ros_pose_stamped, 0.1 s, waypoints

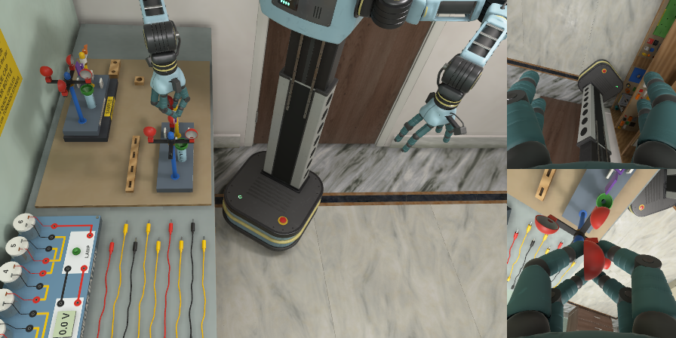R 545 -145 311, 1 10 -100, -94 33 2, 8, tips 18 -12 130, 19 13 131, -19 4 131, -19 -7 130. L 252 470 324, 0 0 -100, 77 -64 0, 112, tips 19 66 131, 19 -66 131, -19 -66 131, -19 66 131. Base. Camera 1180 408 1139, -56 -26 -79, -51 85 8
right_pose: {position: {x: 0.5452, y: -0.1455, z: 0.3111}, orientation: {x: -0.578, y: 0.814, z: 0.037, w: 0.031}}
right_gripper: {position: 0.0081}
right_thumb: {thumb_x: 0.0185, thumb_y: -0.0117, thumb_z: 0.1299}
right_index: {index_x: 0.0186, index_y: 0.0126, index_z: 0.1305}
right_middle: {middle_x: -0.0186, middle_y: 0.0037, middle_z: 0.1308}
right_ring: {ring_x: -0.0186, ring_y: -0.0066, ring_z: 0.1303}
left_pose: {position: {x: 0.2515, y: 0.4699, z: 0.3240}, orientation: {x: 0.907, y: 0.422, z: -0.001, w: 0.002}}
left_gripper: {position: 0.1117}
left_thumb: {thumb_x: 0.0186, thumb_y: 0.0661, thumb_z: 0.1310}
left_index: {index_x: 0.0186, index_y: -0.0661, index_z: 0.1310}
left_middle: {middle_x: -0.0186, middle_y: -0.0661, middle_z: 0.1310}
left_ring: {ring_x: -0.0186, ring_y: 0.0661, ring_z: 0.1310}
base: {forward: 0.0000, left: 0.0000, turn_left: 0.000}

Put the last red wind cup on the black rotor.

right_pose: {position: {x: 0.5966, y: -0.1147, z: 0.3211}, orientation: {x: -0.486, y: 0.872, z: 0.032, w: 0.038}}
right_gripper: {position: 0.0000}
right_thumb: {thumb_x: 0.0185, thumb_y: 0.0019, thumb_z: 0.1235}
right_index: {index_x: 0.0186, index_y: -0.0086, index_z: 0.1197}
right_middle: {middle_x: -0.0186, middle_y: -0.0184, middle_z: 0.1173}
right_ring: {ring_x: -0.0186, ring_y: 0.0135, ring_z: 0.1181}
left_pose: {position: {x: 0.2509, y: 0.4690, z: 0.3244}, orientation: {x: 0.908, y: 0.419, z: 0.001, w: 0.001}}
base: {forward: -0.0008, left: -0.0005, turn_left: 0.000}
